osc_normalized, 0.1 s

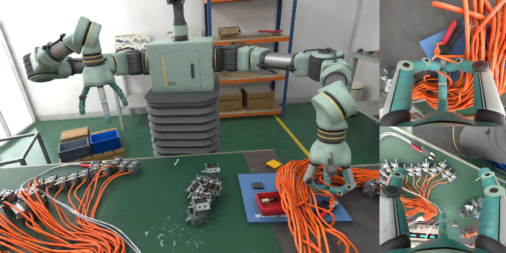R 400 -211 233, 0 0 -100, 0 100 0, 142, tips 0 -82 147, 71 41 147, -71 41 147. L 562 443 55, 9 8 -99, 19 -98 -6, 7, tips 0 13 132, 12 -7 133, -7 -4 131. Base. Camera 1094 165 510, -89 -13 -44, -11 99 -7

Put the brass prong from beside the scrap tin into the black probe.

[0.000, 0.000, 0.000, 0.000, 0.000, 0.000, -1.00, 0.000, 0.000, 0.000, 0.000, 0.000, 0.000, 0.000, 0.000, 0.000, 0.001, 0.004, -0.024, 0.040, 0.115, -0.114, 0.95, 0.000, 0.000, 0.000, 0.000, 0.000, 0.000, 0.000, 0.000, 0.000, 0.000, 0.000, 0.000]
